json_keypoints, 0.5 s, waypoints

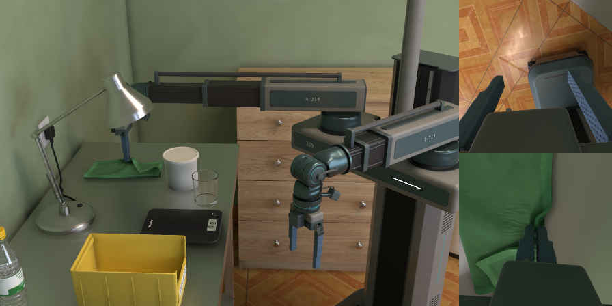R 552 -697 33, 0 1 -100, -72 -69 -1, 3. L 526 111 34, 0 0 -100, -13 -99 0, 80. Camera 1428 889 873, -59 -69 -42, -76 65 -2
{"right": {"points": [552.1, -698.6, 153.0, 560.1, -689.4, 33.1, 543.7, -705.1, 32.9]}, "left": {"points": [525.9, 111.1, 153.7, 519.6, 61.3, 33.8, 532.5, 160.5, 33.6]}}

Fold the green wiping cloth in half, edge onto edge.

{"right": {"points": [552.7, -698.2, 153.2, 566.4, -683.6, 33.2, 537.7, -711.0, 33.1]}, "left": {"points": [526.0, 111.0, 153.6, 519.7, 61.2, 33.7, 532.6, 160.4, 33.6]}}
